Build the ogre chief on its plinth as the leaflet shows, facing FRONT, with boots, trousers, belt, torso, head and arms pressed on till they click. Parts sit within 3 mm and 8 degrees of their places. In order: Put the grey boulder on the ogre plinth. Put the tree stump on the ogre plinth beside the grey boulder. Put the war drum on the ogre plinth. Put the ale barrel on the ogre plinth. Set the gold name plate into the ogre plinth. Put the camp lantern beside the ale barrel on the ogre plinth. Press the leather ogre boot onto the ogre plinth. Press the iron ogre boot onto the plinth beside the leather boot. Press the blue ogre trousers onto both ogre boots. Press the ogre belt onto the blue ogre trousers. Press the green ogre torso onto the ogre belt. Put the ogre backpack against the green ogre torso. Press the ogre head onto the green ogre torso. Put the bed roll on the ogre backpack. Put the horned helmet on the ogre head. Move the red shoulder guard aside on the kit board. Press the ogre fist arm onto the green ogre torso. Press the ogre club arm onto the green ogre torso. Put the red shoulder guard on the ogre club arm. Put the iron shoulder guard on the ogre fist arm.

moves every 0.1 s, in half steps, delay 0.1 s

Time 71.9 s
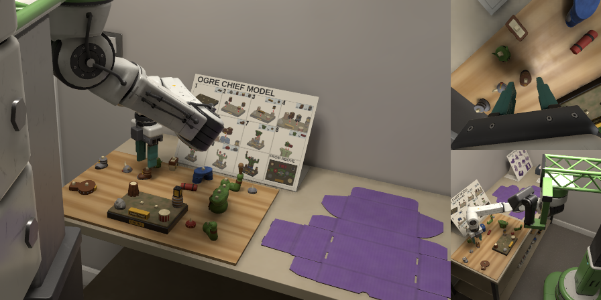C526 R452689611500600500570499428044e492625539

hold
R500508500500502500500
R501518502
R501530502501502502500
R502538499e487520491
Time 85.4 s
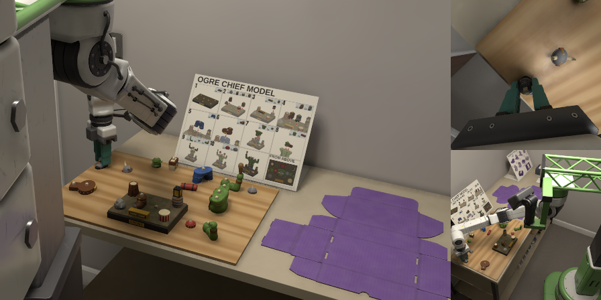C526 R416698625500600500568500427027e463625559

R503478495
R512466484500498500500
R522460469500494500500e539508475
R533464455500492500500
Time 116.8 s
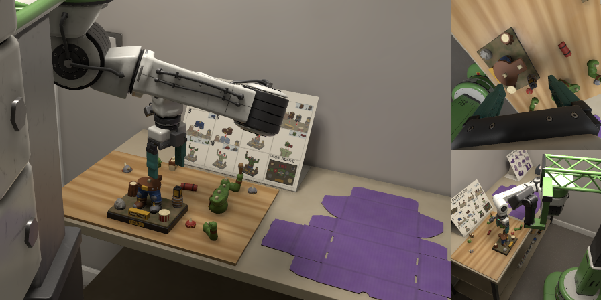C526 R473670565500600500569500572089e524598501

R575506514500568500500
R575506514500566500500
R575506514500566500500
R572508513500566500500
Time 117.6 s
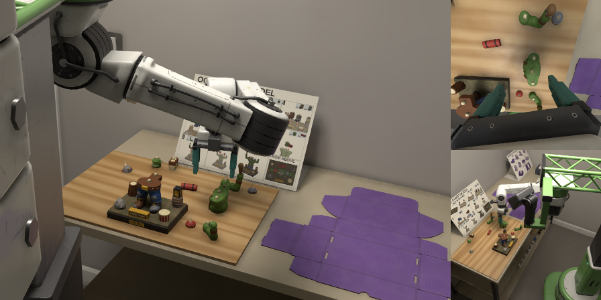C526 R503673570500600499599500488089e522604491

R511538501499512498500
R502526501
R500512500
R500504500
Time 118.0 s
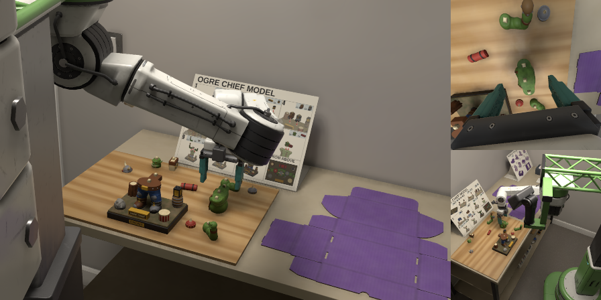C526 R508681571500600499595500470089e520609491

hold
hold
R501512502500500500475
R501526502
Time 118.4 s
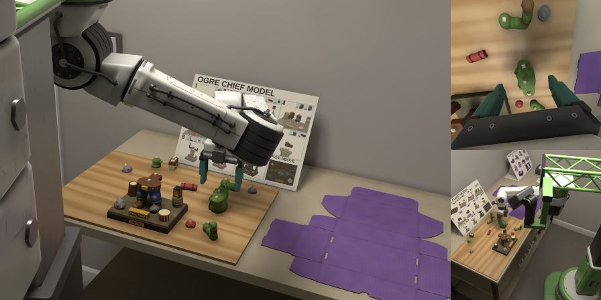C526 R508683571500600500596500471089e520609491

R498542501
R498548501
R500540500502500499500
R500526500
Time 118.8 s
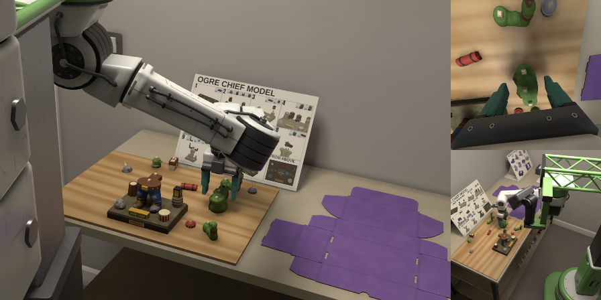C526 R508692571500600499596500471069e519612492

hold
R500504500
hold
hold
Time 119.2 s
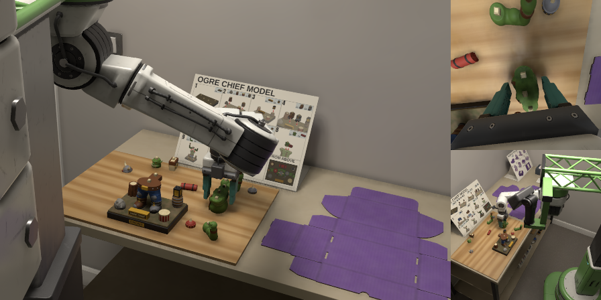C526 R508694571500600500596500470064e518614492

R500498500500500500496
hold
hold
R500500500500500500496
R500500500500500500496
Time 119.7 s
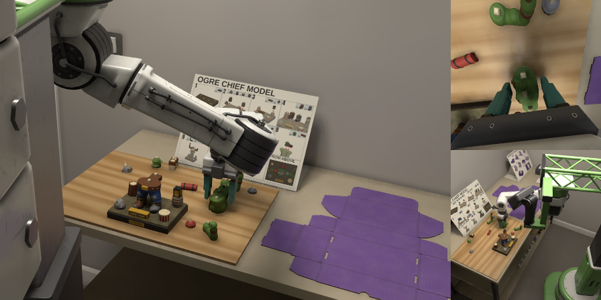C526 R508694571500600500596500470058e518614492

R500500500500500500496
R500500500500500500496
R500500500500500500496
R498498501500500500496
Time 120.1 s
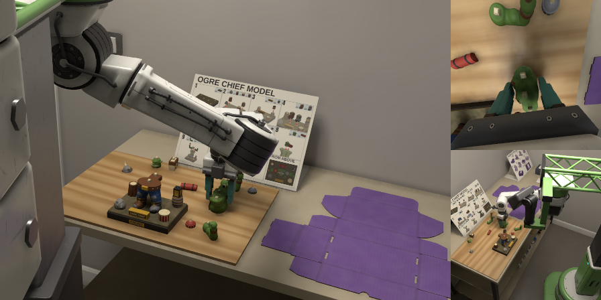C526 R508694571500600500596500470052e518614492

R498498499500500500496
R500500500500500500496
hold
R500500500500500500496
hold
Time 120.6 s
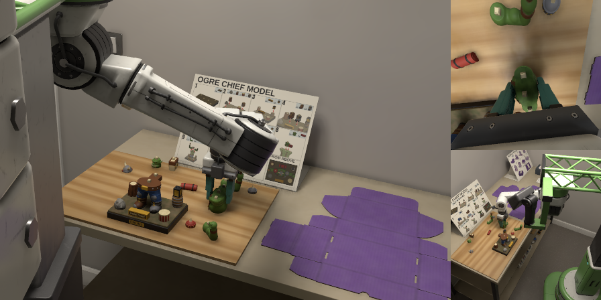C526 R508694571500600500596500470047e518614492

hold
R500488500
R500476500
R500454500500498500500
R496436499500492500500e512476492
R488432495500484500500e514470492
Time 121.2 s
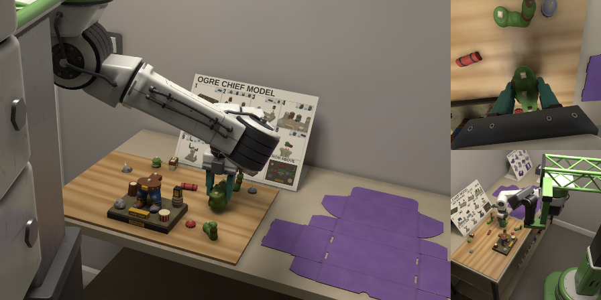C526 R508689571500600500596500471047e519611492

R477436494498474501500e515466496
R469442492498466501500
R462450490501462502500
R457460487501460502500
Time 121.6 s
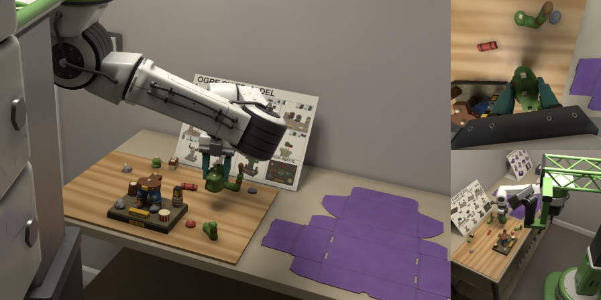C526 R503675570500600500599500488047e522605491

R453466488500458500500
R451470489500456500500
R451474487500454500500
R449478488498454501500
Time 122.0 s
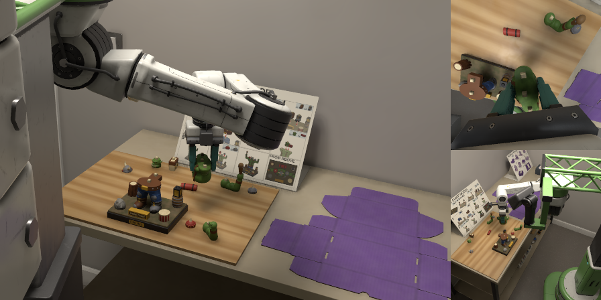C526 R495669568500600501599500516047e524599491

R447480488498454501500
R449482488500454500500e502490516
R448484486501456502500
R446486486501456502500
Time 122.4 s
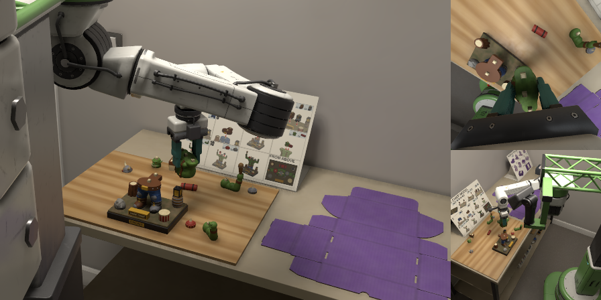C526 R483664565500600500585500552047e525596495

R446488486500454500500
R446488486500454500500
R448488486500454500500
R449490488500454500500
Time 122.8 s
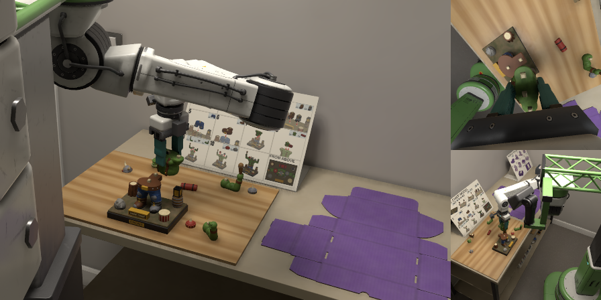C526 R473662563500600500567500575047e525593500

R451496489498458501500e493502535
R462510490498468501500e493512525
R477522494500480500500e494514514
R491522496e497508505
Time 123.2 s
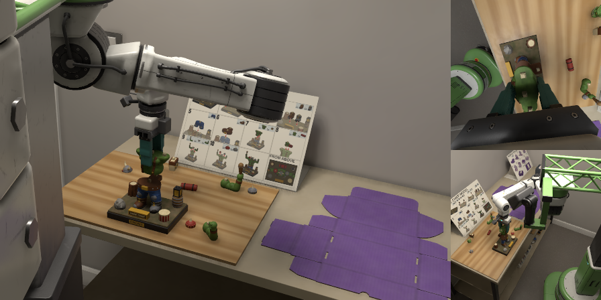C526 R461661560500600500538500593047e524593507

R496514499e498508501
R500506500
R500502500500500500500
R500500500
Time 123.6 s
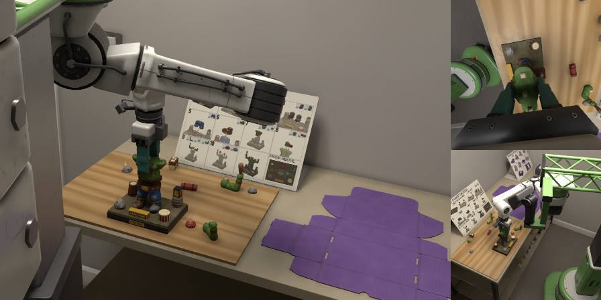C526 R460665560500600500534500594047e523595508

R500500500
hold
hold
R502504499500500500490
R502508499
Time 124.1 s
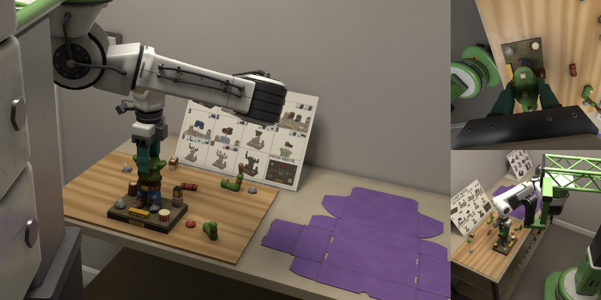C526 R460665560500600500534500594047e523595508

R500510500
R500512500
R500516500500498500500
R499520498
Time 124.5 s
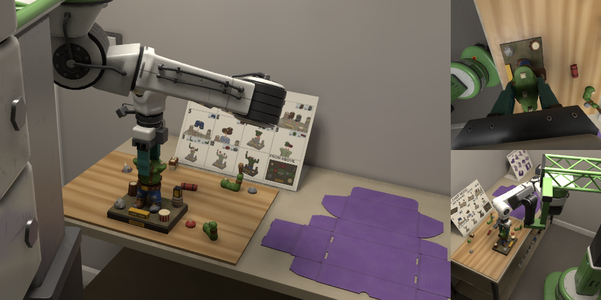C526 R460668560499600500534500594046e523596507

R500520500
R502522499
R502522499
hold
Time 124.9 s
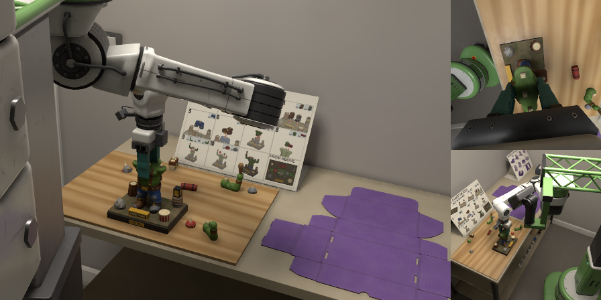C526 R460669560499600500533500594046e523597507

hold
R502512499
R502504499
R502500499
R502496499
hold
R502494499
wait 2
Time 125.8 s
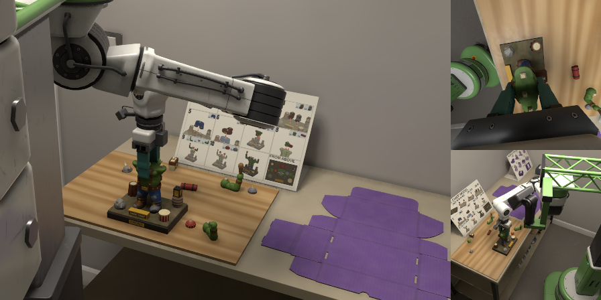C526 R460669560499600500533500594046e523597507

R502496499500500500513
hold
hold
hold
hold
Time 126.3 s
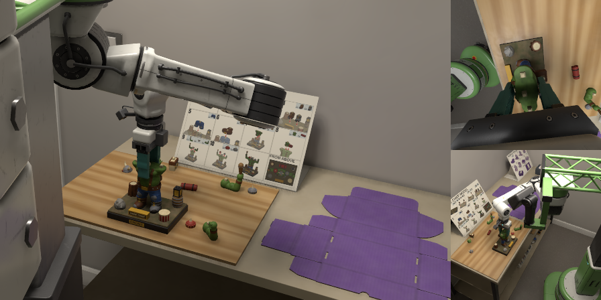C526 R460669560499600500533500594050e523596507

hold
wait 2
R500484500
R501466502
R502444514e504472513
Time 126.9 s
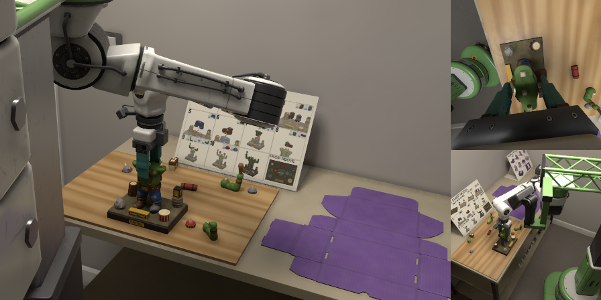C526 R460668560499600500533500594059e523596507

R505434532e499468527
R509454562499498498500e494476545
R514488587500496500500
R515516598500494500500
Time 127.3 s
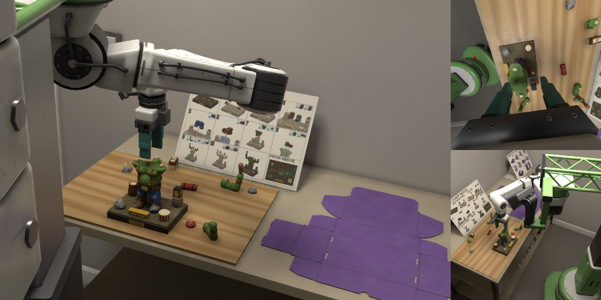C526 R461656567500600500533500595059e523590513

R515532598
R513542598502496499500
R515546596502496499500
R516546593502496499500
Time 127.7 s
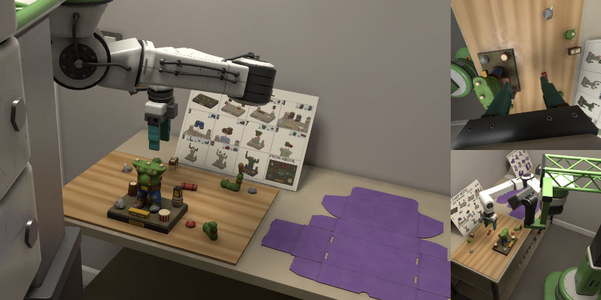C526 R464662588500600499529501596059e518591526

R516544593502496499500e460526557
R515544596502494499500e454528559
R514546594
R515546591502496499500
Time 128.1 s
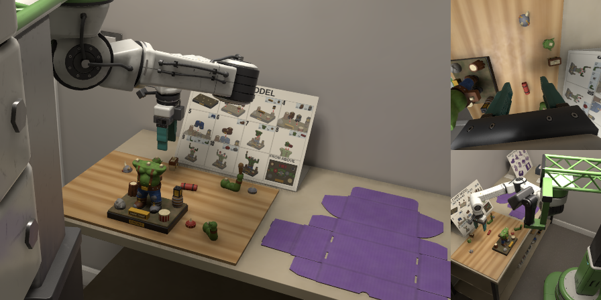C526 R467670605500600499527501596059e510596539

R514546585502496499500
R510548566
R508548542502498499500
R505540519
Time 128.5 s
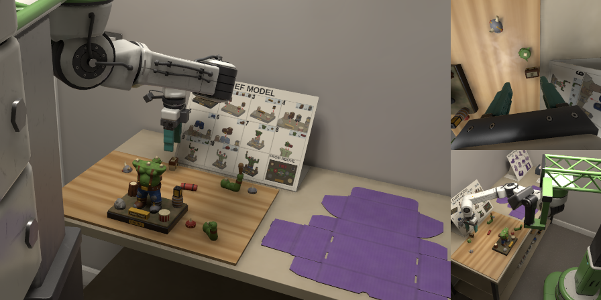C526 R470680624499600499524501597059e498600551

R502528506
hold
R500504500
hold
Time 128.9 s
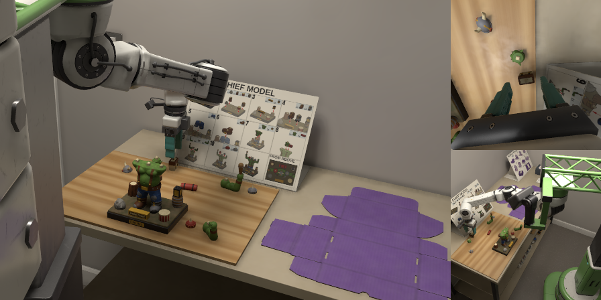C526 R471687628499600500523500597059e494603553

hold
R502512499499500498495
R502526499
R500542500
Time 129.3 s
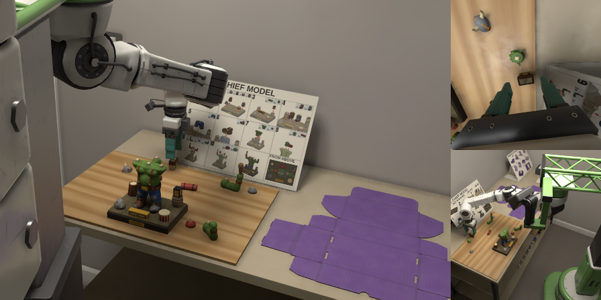C526 R471689628500600500523500597059e494604553

R502548499
R500540500
R500524500
R500510500
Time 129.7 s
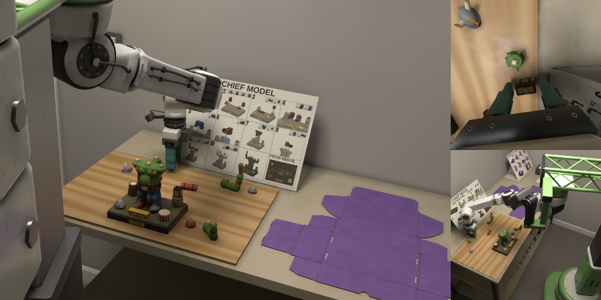C526 R471698628500600500523500597054e490608554

hold
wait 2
R500498500500500500496
hold
hold
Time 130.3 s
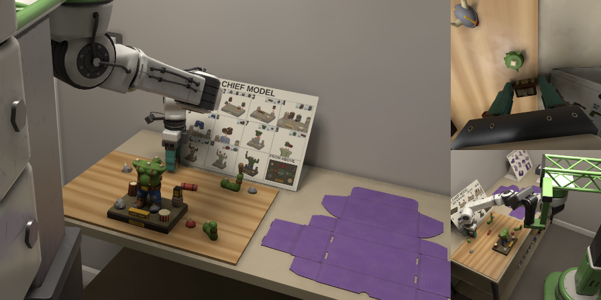C526 R471699628500600500523500597054e490609554

R500500500500500500496
hold
R499500498500500500496
hold
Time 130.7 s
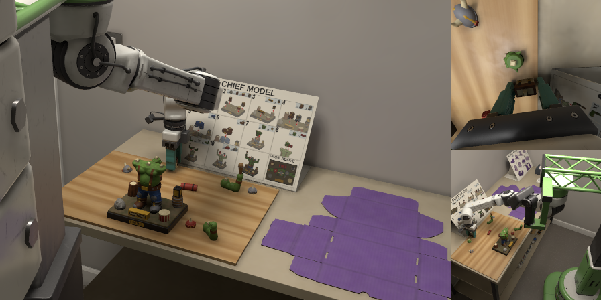C526 R471699628500600500523500597047e490609554

R500498500500500500496
R500498500
R500500500500500500496
hold
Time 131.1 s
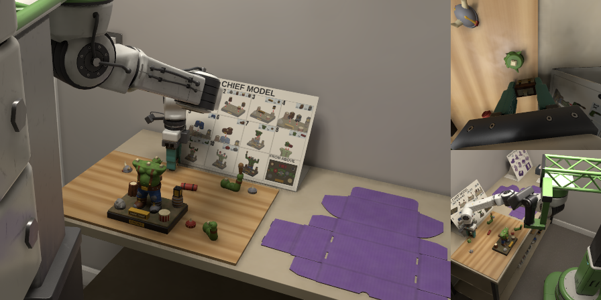C526 R471699628500600500523500597039e490609554

R500500500500500500496
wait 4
R499490498
R501478496500504500500
R500466485500514500500
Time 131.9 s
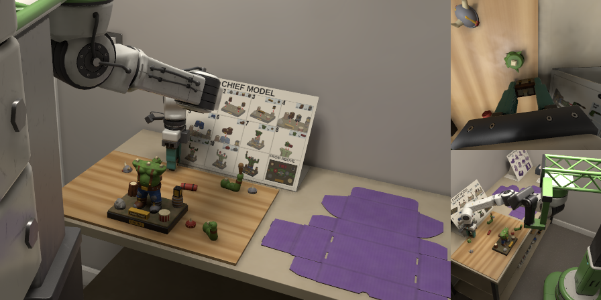C526 R471698628500600500523500597036e490608554

R497458474500524500500
R493460462500534500500
R493466454500538500500
R494472450500540500500
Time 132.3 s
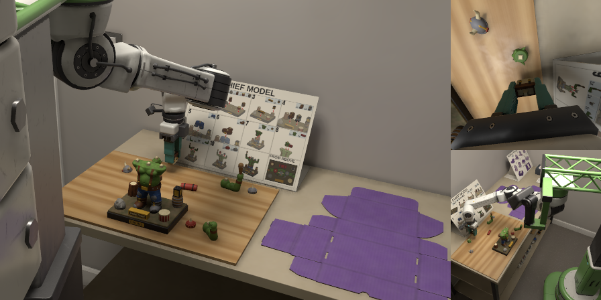C526 R471690623501600500539500592036e497605549

R494474448498540501500e534500459
R494476448498540501500
R494476450498542501500
R494474450500542500500
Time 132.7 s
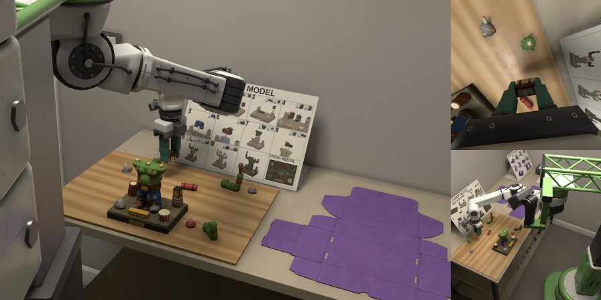C526 R469685612501600500564500576036e505604541

R494474450500540500500
R494476450498540501500
R492476450498542501500
R492476450500542500500
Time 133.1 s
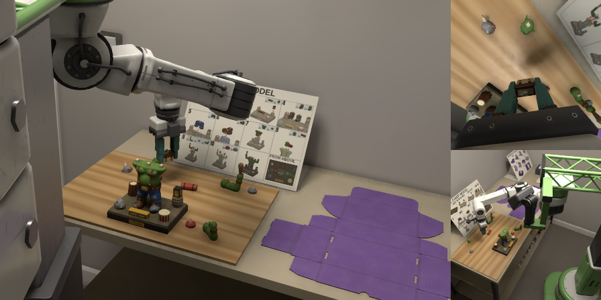C526 R468679601500600500585500553036e511603533

R494474450500540500500
R494474450498540501500e516508460
R494474450498540501500
R494476448500540500500
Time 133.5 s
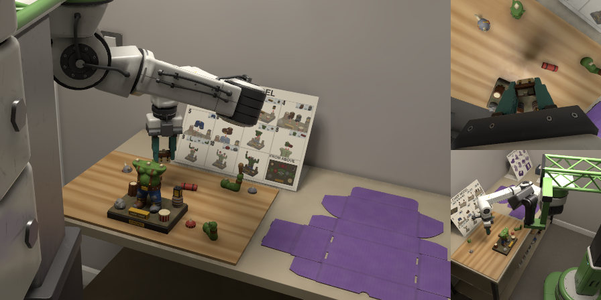C526 R467674590500600500597500525036e515604524

R494476448500540500500
R492476450500542500500
R492476450498542501500
R494478450498540501500
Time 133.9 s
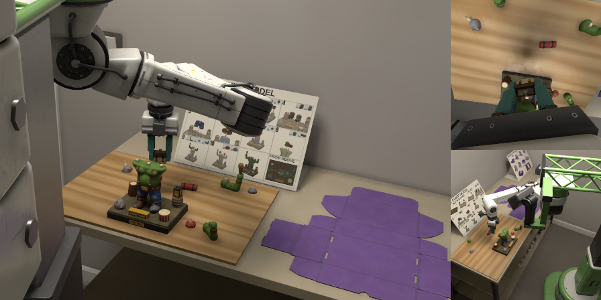C526 R465669579500600500600500495036e517605516

R495484452500536500500
R494502464500528500500
R496518478498518501500e494524479
R499520490498508501500
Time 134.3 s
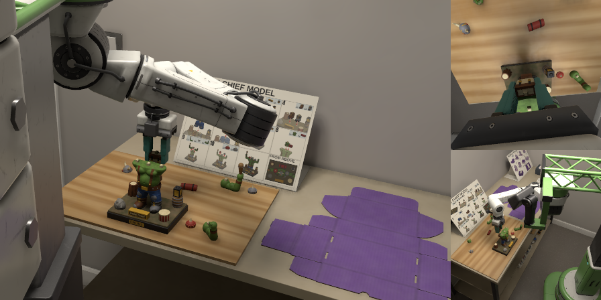C526 R464666570500600500595500469036e519607508

R499514498
R500508500
hold
hold
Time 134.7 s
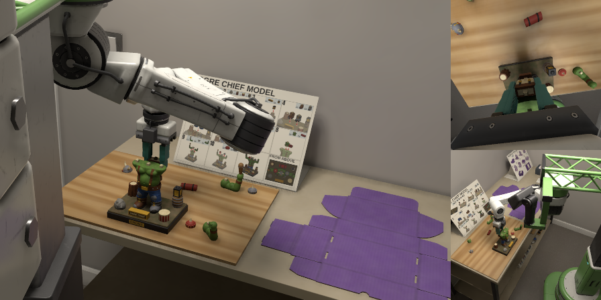C526 R463670569500600499594500466036e518610506

hold
hold
R501506502502502499500
R501510502
R500512500
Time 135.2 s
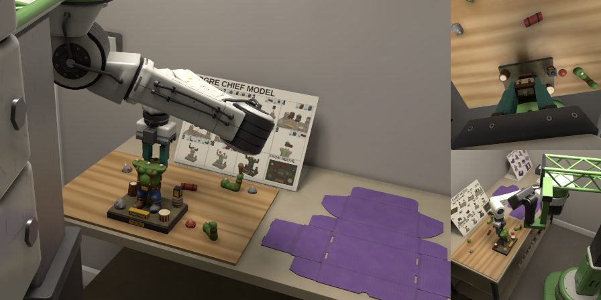C526 R464671569500600500594500465036e518611506

R499512498
R499514498
R500514500
hold
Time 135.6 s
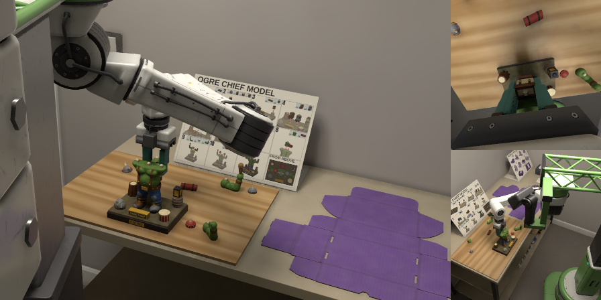C526 R463673569500600500594500465036e517612506

hold
R500502500500500500514
hold
hold
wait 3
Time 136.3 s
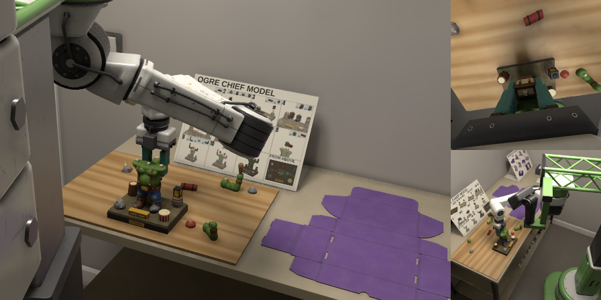C526 R464674569500600500594500465043e517612506

hold
hold
R500484500
R501468502500498500500
R499454519500486500500
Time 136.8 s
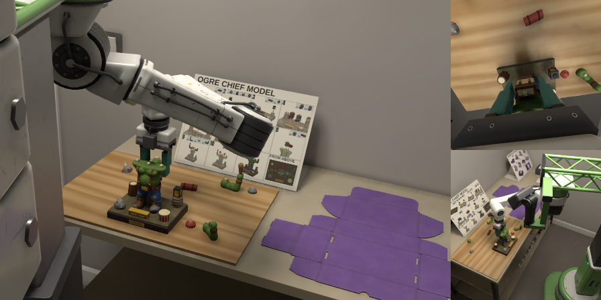C526 R463673569500600500594500465050e517612506

R494448539500472500500
R493468562500460500500
R493496577500452500500
R490516582500448500500e476490571
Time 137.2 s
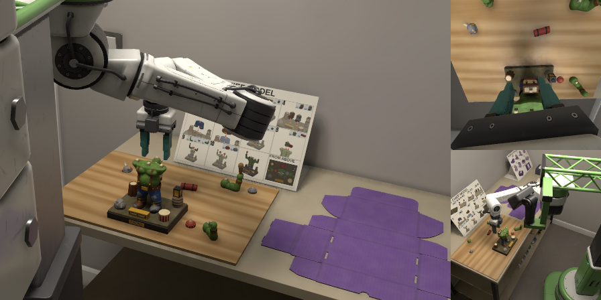C526 R463664575500600500598500479050e518605515

R489524580500448500500e472496568
R491528579500450500500e470496564
R494530581502450499500e468494563
R492530581502448499500e465496560
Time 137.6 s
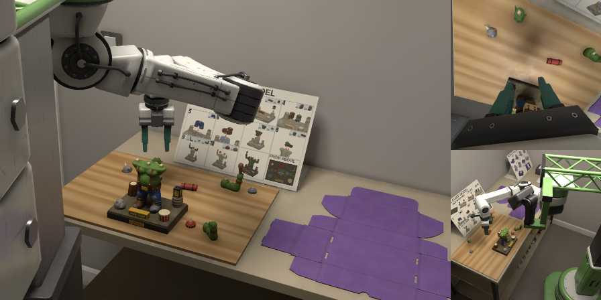C526 R461669594500600499598500521050e512603530

R491530579502448499500
R491530579502448499500
R491532579502450499500
R491532579502450499500
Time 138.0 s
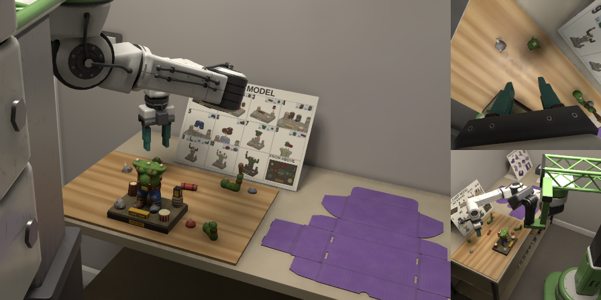C526 R459674609500600499586500552050e504602544

R492534573502454499500
R495538555502464499500
R497542534500474500500
R501536516
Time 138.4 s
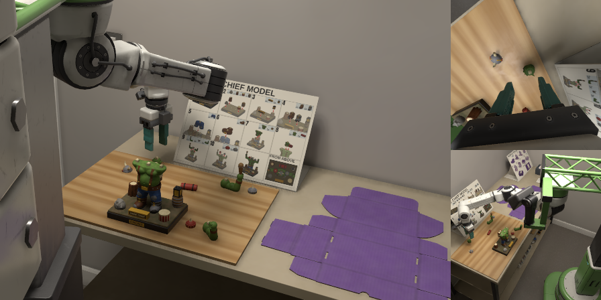C526 R457683626500600500560500580050e492603555

R499524504502496499500
R502512499
hold
hold
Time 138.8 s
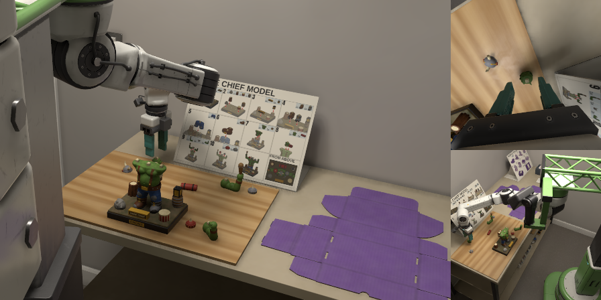C526 R457688629501600500555500583050e489605556

hold
R500512500501498502500
R498528501
R498542501498498501500
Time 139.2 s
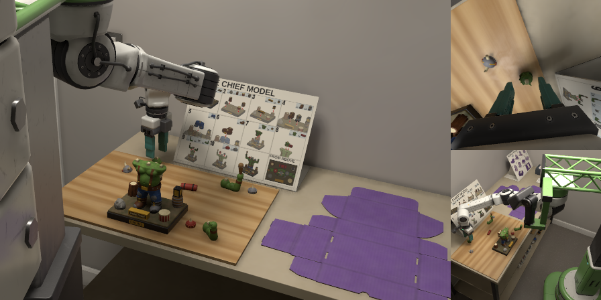C526 R457690629500600500555500584050e489606556

R500550500
R500542500
R499526498
R500510500
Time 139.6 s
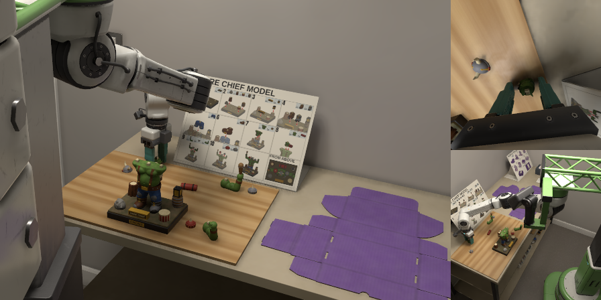C526 R457699629500600499554501584050e484610557

hold
hold
hold
R500500500500500500496
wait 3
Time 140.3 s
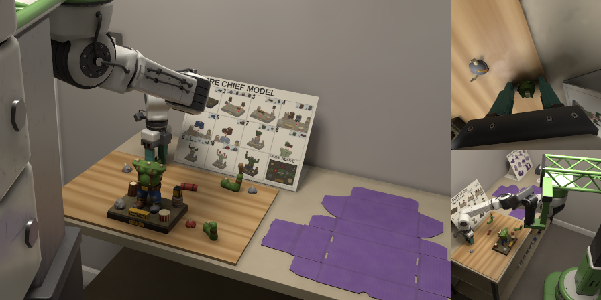C526 R457700629500600499554501584050e484611557

R499498498502500499496
hold
R502498499500500500496
hold
